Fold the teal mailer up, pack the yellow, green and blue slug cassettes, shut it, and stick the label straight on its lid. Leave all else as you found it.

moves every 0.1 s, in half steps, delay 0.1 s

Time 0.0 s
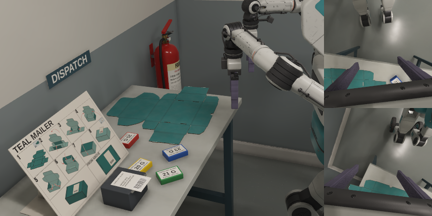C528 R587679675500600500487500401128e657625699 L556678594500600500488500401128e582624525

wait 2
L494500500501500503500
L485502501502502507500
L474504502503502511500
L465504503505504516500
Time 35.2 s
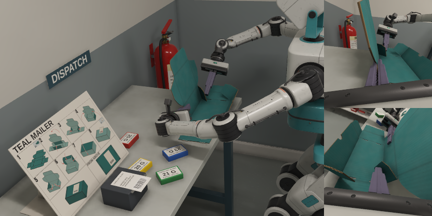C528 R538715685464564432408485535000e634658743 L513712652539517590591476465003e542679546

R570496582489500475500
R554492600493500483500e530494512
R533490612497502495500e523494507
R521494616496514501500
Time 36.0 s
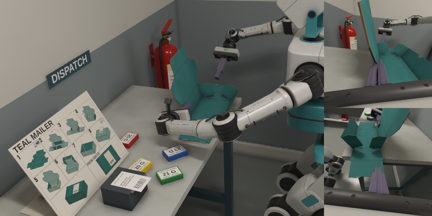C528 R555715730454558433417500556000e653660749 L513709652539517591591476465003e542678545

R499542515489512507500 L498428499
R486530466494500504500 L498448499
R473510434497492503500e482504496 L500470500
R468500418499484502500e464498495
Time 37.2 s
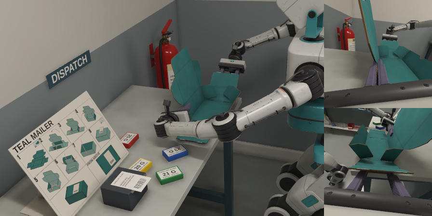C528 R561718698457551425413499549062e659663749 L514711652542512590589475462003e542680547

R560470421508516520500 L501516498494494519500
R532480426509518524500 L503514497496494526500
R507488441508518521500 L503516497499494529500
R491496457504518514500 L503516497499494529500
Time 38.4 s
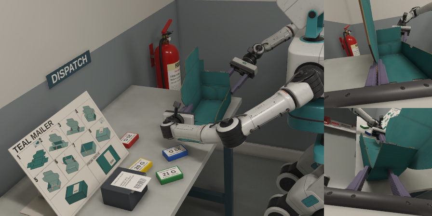C528 R559710682433545441428480567062e671659750 L516711651536513592593500464003e545681540

hold
R499488496520496523500
R501476490536492545500
R501478484534488545500
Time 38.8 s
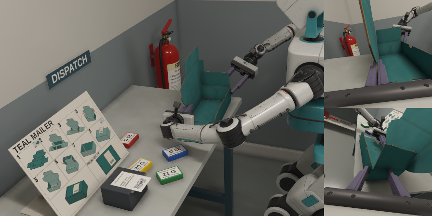C528 R559709681429542444430465562062e671658750 L516711651536513593593500464003e545681540

R498488480525482531500
R495494482518478516500
R495498484511478506500
R493498483509480497500
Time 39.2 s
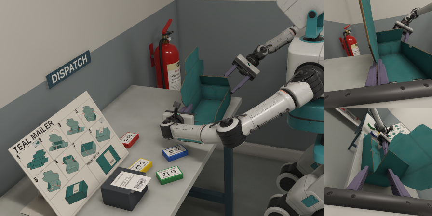C528 R559706678429538441432442545062e673662750 L515711651536513593593500464003e545681540

R493500483508482488500
R491506482511486480500
R494510481516490476500
R507512485536490474500
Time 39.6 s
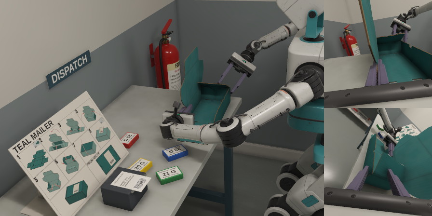C528 R558706676439549438422446533062e667660750 L515712650535514593593500464003e545681540

R521514494558486477500e434420491
R523514506569472481500e425420484
R518512516567456482500e416434475
R510508522557440485500e422458475
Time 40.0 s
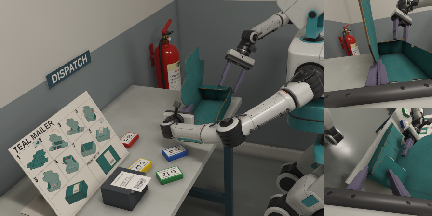C528 R561707676456579458413451498063e653645748 L516712651536514592593500464003e545681540

R499506523545428490500e428478474
R485508520532420498500e436498477
R469508517520418504500e442510479
R456508513514422509500e440516476
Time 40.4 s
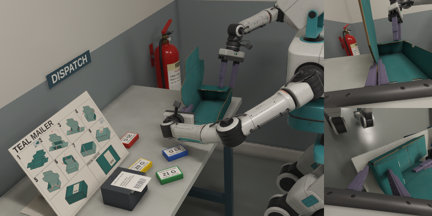C528 R559707681479592467430462440062e638640743 L516712651536514592593500464003e545681540

R447508508511432512488e440514472
R449510502507454511500
R458514499506476506480
R477522501520492498500
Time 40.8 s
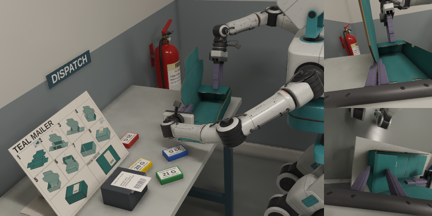C528 R549708682487593465465462414044e627643738 L515712651535514593594500465003e545681540

R487528500531500489495
R497532503536500487500
R499536504533500488500
R502538507531502489500
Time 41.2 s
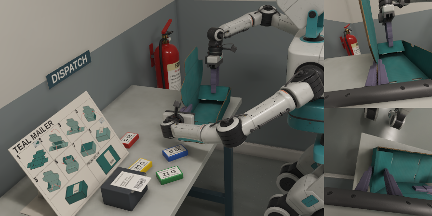C528 R547712682495599486465485407038e617639730 L515712651535515593594500465003e545681540

R504536512527502490500
R507534517522502490500
R507530517519500494470
R505518510512500496500
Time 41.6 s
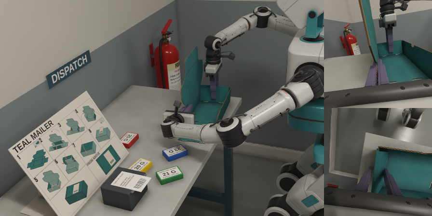C528 R548719685502600505464505407038e609638722 L515712651535515593594500465003e545681539

hold
hold
hold
R498504499500500500500
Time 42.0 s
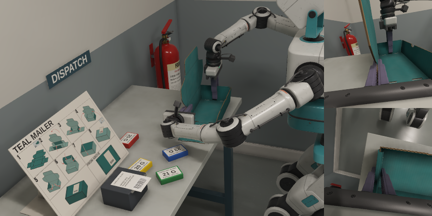C528 R548721686503600508464508407012e608638720 L515712651535515593594500465003e545681540

R499502497500500500500
R499500497495500503500
R499498497491500503500
R498498499493500502500
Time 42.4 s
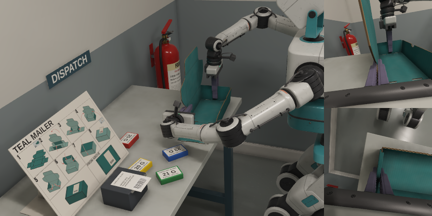C528 R548721686501600502464502407009e610639723 L515712651535515592594500465003e545680540

hold
hold
L500500500500500500500
hold
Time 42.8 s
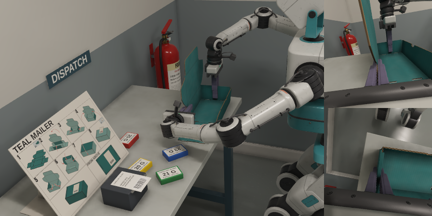C528 R548721686500600500464500407009e611639724 L515712651535515593594500465003e545680540

hold
hold
L500500500
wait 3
L500500500500500500540
L500500500500500500540
L500500500500500500540
L502500501500500500540
L502500501500500500540
L500500500500500500540
